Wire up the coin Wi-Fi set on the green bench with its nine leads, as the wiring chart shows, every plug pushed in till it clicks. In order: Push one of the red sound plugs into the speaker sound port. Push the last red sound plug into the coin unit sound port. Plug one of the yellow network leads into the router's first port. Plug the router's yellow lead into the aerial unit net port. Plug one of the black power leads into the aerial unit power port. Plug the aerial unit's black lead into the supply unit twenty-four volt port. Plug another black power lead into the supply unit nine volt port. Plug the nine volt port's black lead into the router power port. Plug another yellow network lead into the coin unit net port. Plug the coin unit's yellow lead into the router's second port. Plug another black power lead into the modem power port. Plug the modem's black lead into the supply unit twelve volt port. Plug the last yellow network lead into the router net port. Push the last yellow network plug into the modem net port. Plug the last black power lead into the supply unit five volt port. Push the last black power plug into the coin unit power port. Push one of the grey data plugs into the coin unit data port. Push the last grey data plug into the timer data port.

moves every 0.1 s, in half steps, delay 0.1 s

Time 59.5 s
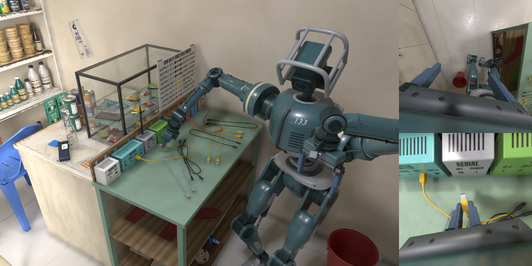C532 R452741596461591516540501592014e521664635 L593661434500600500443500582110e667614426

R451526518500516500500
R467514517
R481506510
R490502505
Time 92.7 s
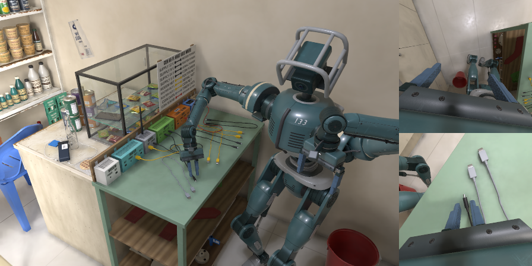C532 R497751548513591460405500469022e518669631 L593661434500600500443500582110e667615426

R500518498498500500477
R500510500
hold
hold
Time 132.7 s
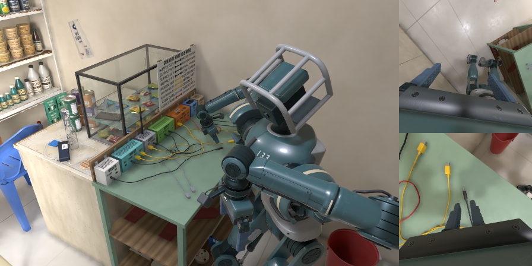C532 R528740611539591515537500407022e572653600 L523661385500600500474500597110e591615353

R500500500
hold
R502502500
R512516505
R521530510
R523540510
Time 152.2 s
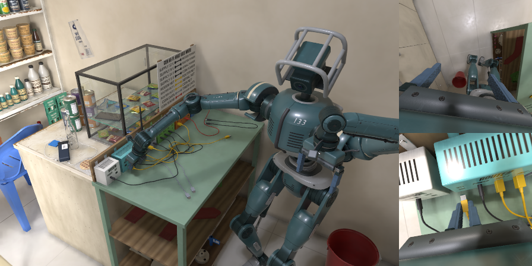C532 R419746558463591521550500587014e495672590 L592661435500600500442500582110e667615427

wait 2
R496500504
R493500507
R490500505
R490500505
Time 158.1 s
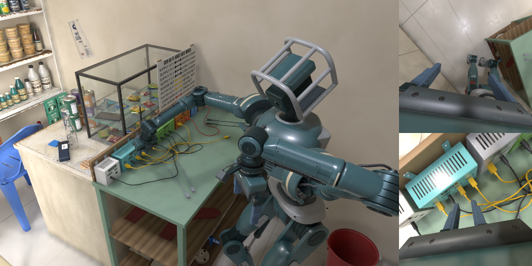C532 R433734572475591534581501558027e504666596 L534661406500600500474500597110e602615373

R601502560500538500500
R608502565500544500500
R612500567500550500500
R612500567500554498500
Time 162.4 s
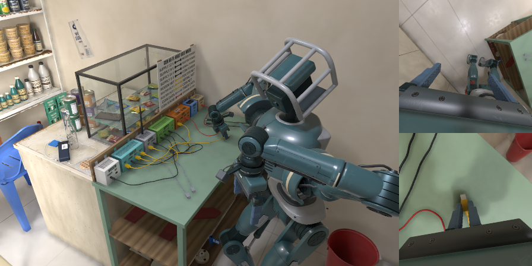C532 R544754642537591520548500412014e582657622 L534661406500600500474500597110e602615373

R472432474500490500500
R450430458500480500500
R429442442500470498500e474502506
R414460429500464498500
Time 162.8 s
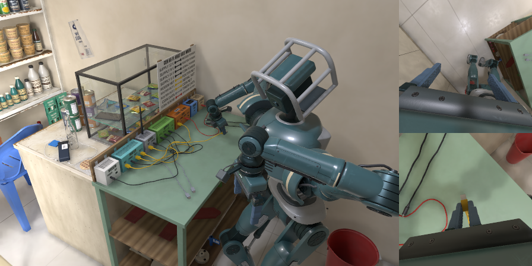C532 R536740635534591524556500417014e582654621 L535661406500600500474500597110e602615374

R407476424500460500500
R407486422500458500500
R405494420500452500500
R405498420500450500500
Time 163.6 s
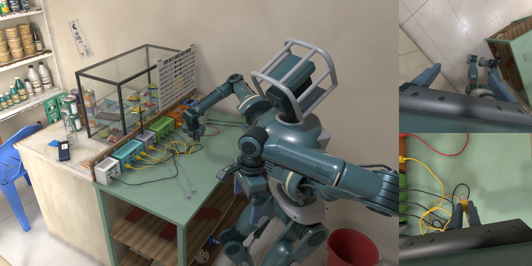C532 R495735601512590541597499474014e542661621 L534661406500600500474500597110e602615374

R405502418500444502500e409512468
R402502416500442502500e410510460
R402500414500442500500
R404500414498444500500
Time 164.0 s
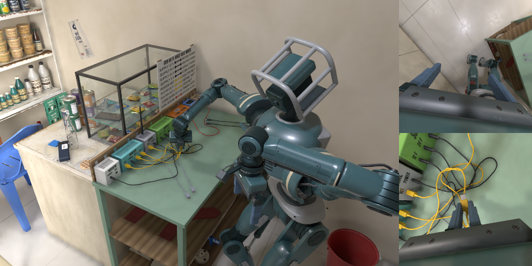C532 R477736585496590542599499512014e527663615 L535661406500600500474500597110e602615373

R404502412498444500500
R404502412498446500500
R406500414498450502500e439504443
R406502414498452502500e440502437
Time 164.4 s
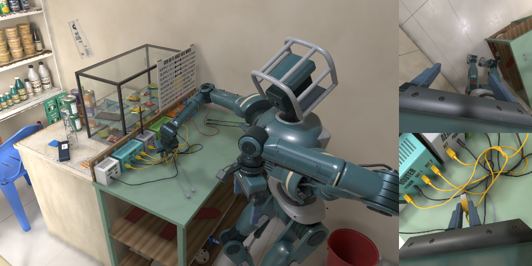C532 R453736564478591536584499555014e508666600 L534661406500600500474500597110e602615373

R404504414500454502500e444506433
R402510416500458500500e445508424
R403518426498464500500
R402526438498468500500
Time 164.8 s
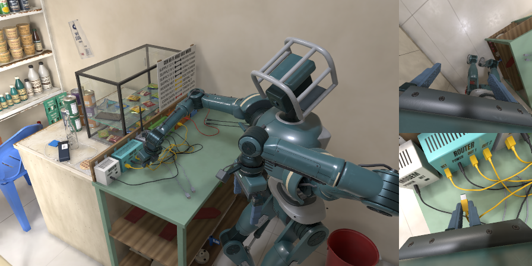C532 R435737548468591528564499576014e498667589 L534661406500600500474500597110e602615373

R413538469498478502500
R424546499498488502500
R443536517
R461520517
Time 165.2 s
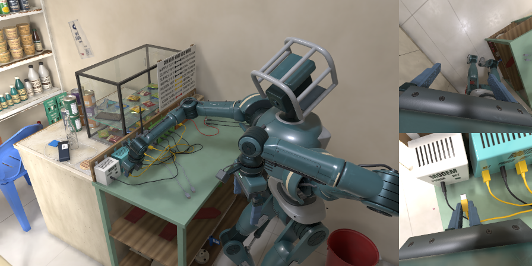C532 R416744541464591521550500587014e492672574 L534661406500600500474500597110e602615373

R477510514
R489506507500500500500
hold
hold
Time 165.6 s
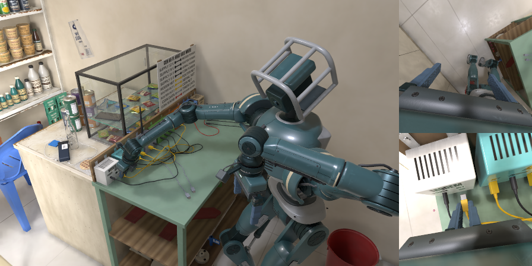C532 R410747543463591521550500587014e491674570 L534661406500600500474500597110e602615373

hold
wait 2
R500500502
hold
R502500502
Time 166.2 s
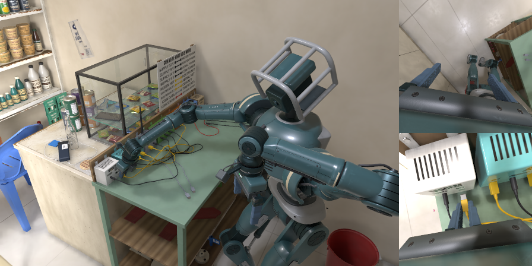C532 R410747544463591521550500587014e491675570 L534661406500600500474500597110e602615373

hold
hold
R498500500
R496498500
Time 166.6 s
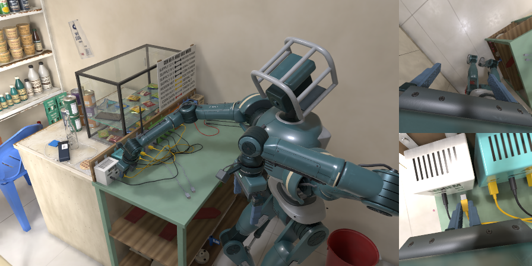C532 R410747544464591521550500587014e491674570 L534661406500600500474500597110e602615373

R492496503
R490494505
R490496505
R490500503
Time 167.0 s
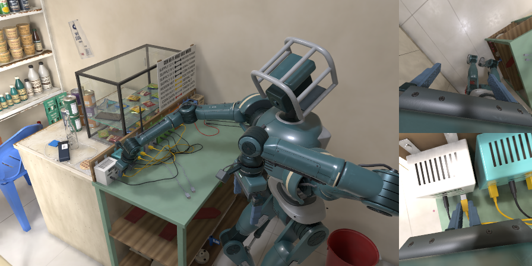C532 R409746545464591521550500587014e491674570 L534661406500600500474500597110e602615373

R490502503
R490500505
R489498507500500502500
R487496509
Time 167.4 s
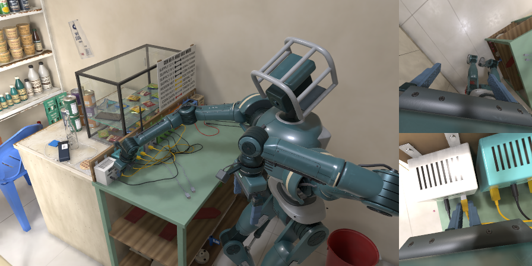C532 R407746545464591521550500587014e490675568 L535661406500600500474500597110e602615373

R485494509502500504500
R485494509
R481492512503500506500
R481492512
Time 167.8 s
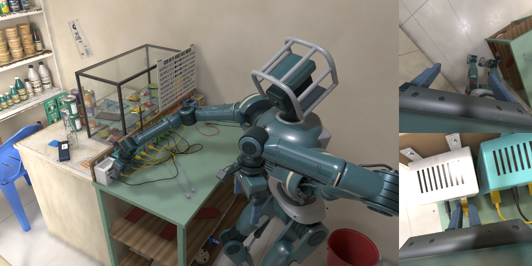C532 R406746546464591521549500587014e490675566 L535661406500600500474500597110e602615373

hold
R489492509503502506500
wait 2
R494496504500500504500
R498500500500500500513
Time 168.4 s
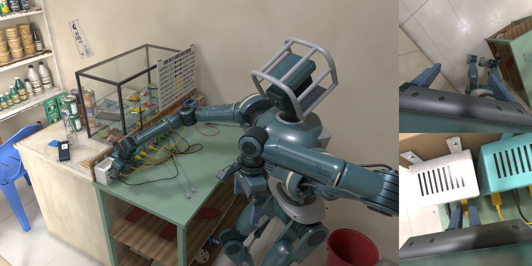C532 R405747546464591521550500587014e490675566 L535661406500600500474500597110e602615373

hold
R500500500
hold
R504496500500500500496
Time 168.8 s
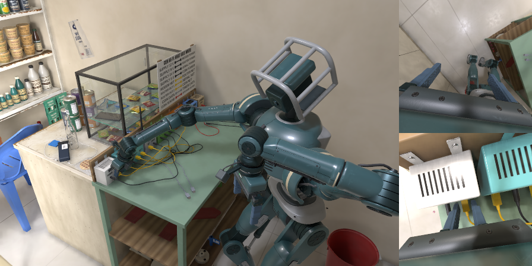C532 R405747546464591521550500587027e490675566 L534661406500600500474500597110e602614373

R515478491e502478518
R534458481
R559452467
R579456457500500500500
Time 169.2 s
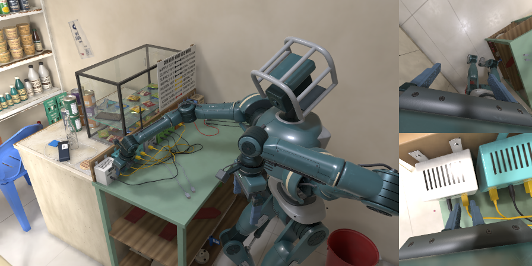C532 R408742544464591521550500587023e490672570 L534661406500600500474500597110e602614373

R580466455
R569478462500500500500
R542490476
R515498493
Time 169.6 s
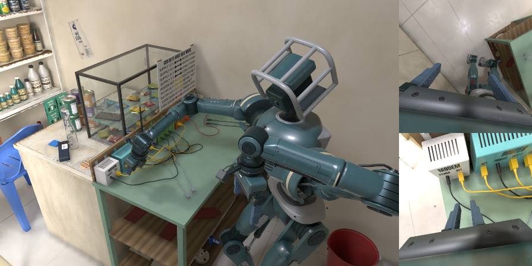C532 R424735535463591521549500587023e493667578 L535661406500600500474500597110e602614373

R502500500
hold
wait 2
R500502498
hold
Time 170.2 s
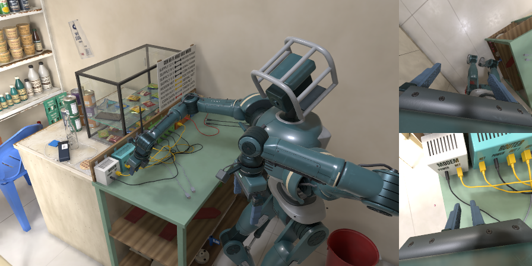C532 R426734534464591521550500587023e493667579 L534661406500600500474500597110e602614373

R500500498
hold
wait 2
B498498500
B493493500
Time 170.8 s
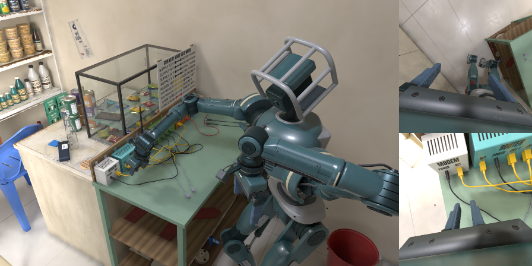C532 R426734534464591521550500587023e493667579 L534661406500600500474500597110e602614374

B486486500
B479480501
B473474501
B468470501
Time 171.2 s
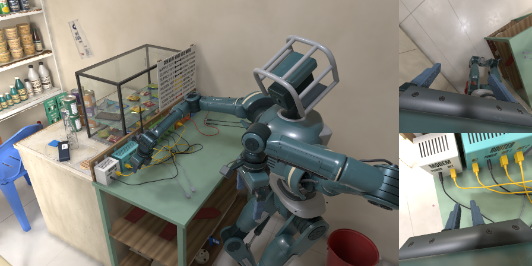C532 R430734540464591521550500587023e497667585 L538661412500600500474500597110e606614380

B465467500
B465466500
B465466501
B467468501
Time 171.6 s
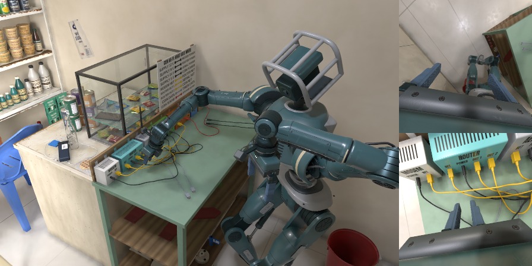C532 R440734557464591521549500587023e507667602 L549661429500600500474500597110e616614397

B471473501
B477478500
B483484500
B491490500
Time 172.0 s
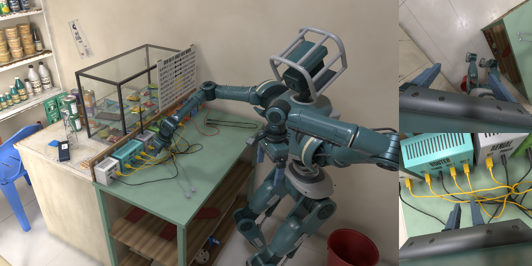C532 R450734573464591520549500587023e517667619 L559661446500600500474501596110e626614414

hold
hold
hold
hold
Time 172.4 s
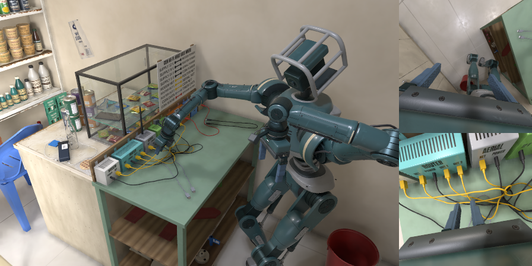C532 R451734575464591521549500587023e517667620 L559661447500600500474500596110e627614415

hold
hold
hold
R516500523500498500500
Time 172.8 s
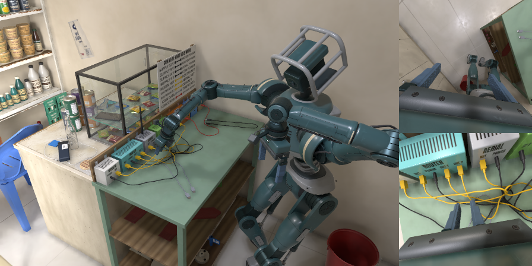C532 R451734575464591521549500587023e517667620 L559661447500600500474500596110e627614415

R532500547
R546500570500496500500
R555500584500492500500
R564502595500490500500
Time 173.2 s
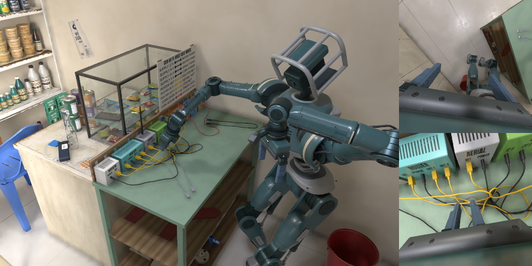C532 R458734586463591520547500588023e522667629 L559661447500600500474500596110e627614415

R567502599500490500500
R569500600500490500500
R569500602500490500500
R569502602500488500500
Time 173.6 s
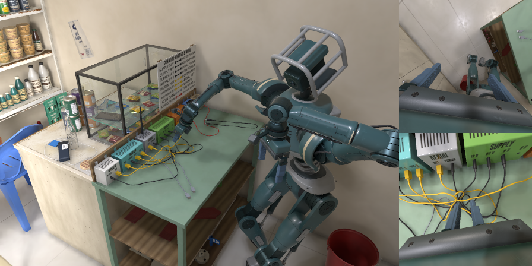C532 R475734610461590516539500592023e546664653 L559661447500600500474500596110e627614415

R569504600500486498500
R569504600500486498500
R569502600500488500500
R569502598500488500500e617482526
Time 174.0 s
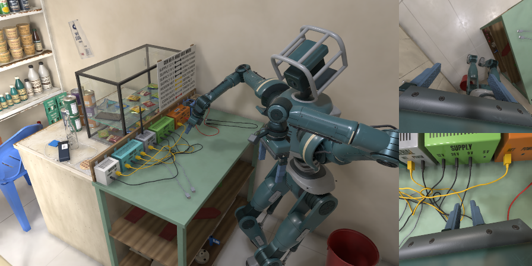C532 R488735629460591512530501595023e565661662 L559661447500600500474500596110e627614415

R569504600502486500500e614486514
R569506600500488500500
R569506602500488500500
R569506600500488498500
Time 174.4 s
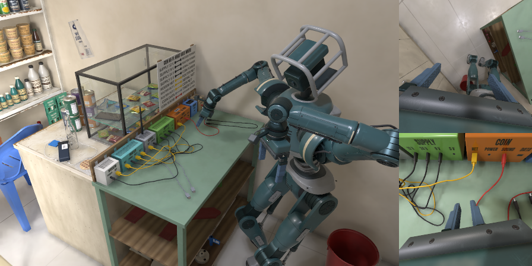C532 R503736651458590509521501598023e589656665 L559661447500600500474500596110e627614415

R567508599500490498500e569480488
R564510595500492500500e561490487
R560510589500492500500e553494487
R548512570e535500491
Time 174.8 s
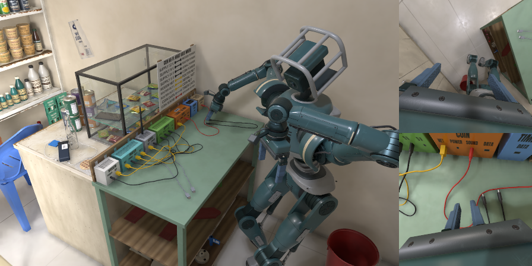C532 R517738671457590506515501599023e605652663 L559661447500600500474500596110e627615415

R535514553
R519510529
R509504513
hold
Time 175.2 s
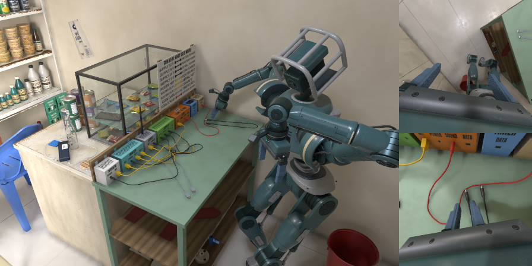C532 R524740681457590505513501599023e610653662 L559661447500600500474500596110e627615415

hold
hold
R488516503500498500494
R478532506500496500500
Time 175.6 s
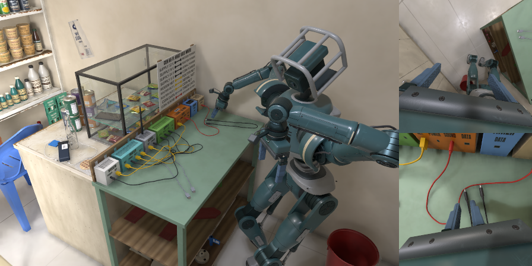C532 R524740682458590505513500599023e610653662 L559661447500600500474500596110e627615415

R474542506
R478546506502498500500
R486542505
R492536503
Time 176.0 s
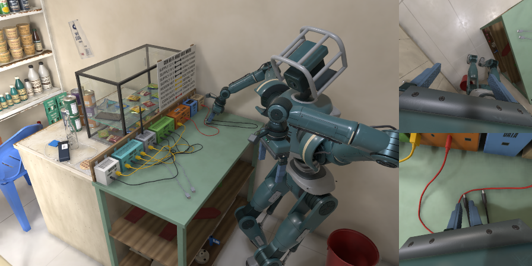C532 R519749683458590505511500599017e603656664 L559661447500600500474500596110e627615415

R496526500
R498518500500500500483
R500510500
hold
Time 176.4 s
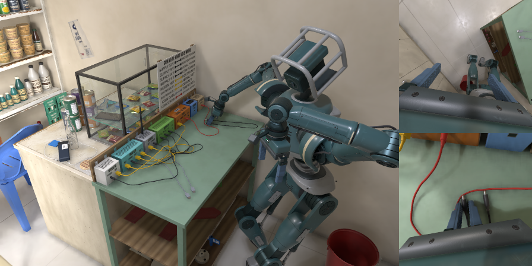C532 R518754683457590505511500599012e599658665 L559661447500600500474500596110e627615415

R502504502500500500500
hold
hold
R500478500
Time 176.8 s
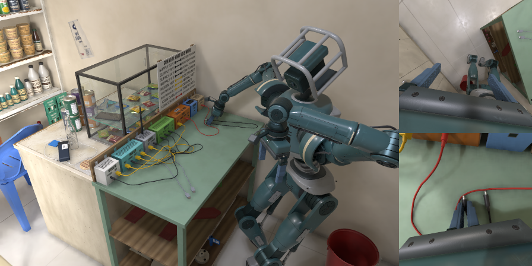C532 R518754683457590505511500599009e599658665 L559661447500600500474500596110e627615415

R498450496
R487426485500506500500e530478493
R474420472500512500500e516480497
R452436452500516500500e486482501
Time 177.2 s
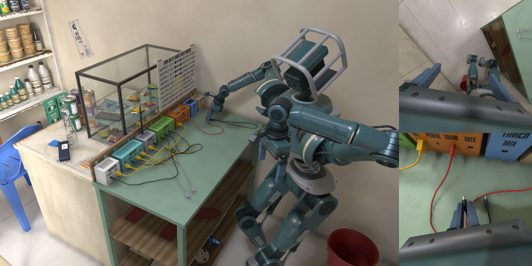C532 R516740680458590507515500599009e603654664 L559661447500600500474500596110e627614415

R434462431500520502500e460496507
R425484416500524500500
R420492413500526502500
R424502410500526502500
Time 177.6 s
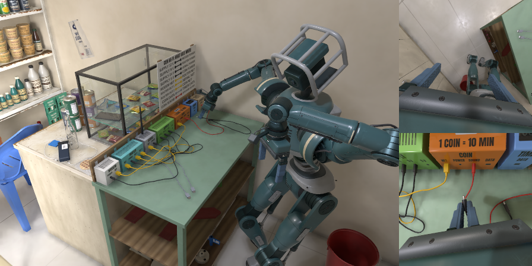C532 R502735666459590513529500596009e595654665 L559661447500600500474500596110e627614415

R424504414500526502500
R422516428500524502500
R417530447498520502500
R422542477498512500500
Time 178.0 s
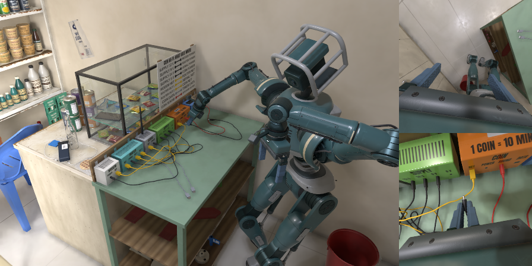C532 R485738649461590520545500589009e574658664 L559661447500600500474500596110e627614415

R432546504500506500500
R449534516
R463520517
R479508512
